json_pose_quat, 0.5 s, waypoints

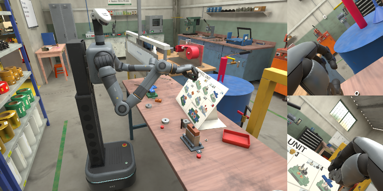R 609 -337 1117, 63 -14 -77, 75 -16 64, 0, tips 16 41 123, 24 52 125, 6 50 124, -13 41 61. L 662 283 933, 40 5 -91, -90 -13 -41, 11, tips 17 -27 107, 26 -64 109, 6 -44 75, -13 -41 67. Base. Camera 147 -1239 1485, 14 89 -44, 98 -17 -3
{"right": {"position": [0.609, -0.337, 1.117], "rotation": [0.265, 0.730, 0.593, 0.213], "gripper": 0.000, "thumb": [0.016, 0.041, 0.123], "index": [0.024, 0.052, 0.125], "middle": [0.006, 0.050, 0.124], "ring": [-0.013, 0.041, 0.061]}, "left": {"position": [0.662, 0.283, 0.933], "rotation": [0.153, -0.739, 0.641, -0.140], "gripper": 0.011, "thumb": [0.017, -0.027, 0.107], "index": [0.026, -0.064, 0.109], "middle": [0.006, -0.044, 0.075], "ring": [-0.013, -0.041, 0.067]}, "base": [0.000, 0.000, 0.000]}

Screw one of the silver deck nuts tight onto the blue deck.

{"right": {"rotation": [0.265, 0.730, 0.593, 0.212], "thumb": [0.017, 0.044, 0.122], "index": [0.024, 0.050, 0.124], "middle": [0.006, 0.049, 0.124], "ring": [-0.013, 0.042, 0.061]}, "left": {"position": [0.682, 0.294, 0.847], "rotation": [0.019, -0.733, 0.680, -0.017], "thumb": [0.017, -0.026, 0.107], "index": [0.025, -0.066, 0.109], "middle": [0.006, -0.044, 0.074]}}
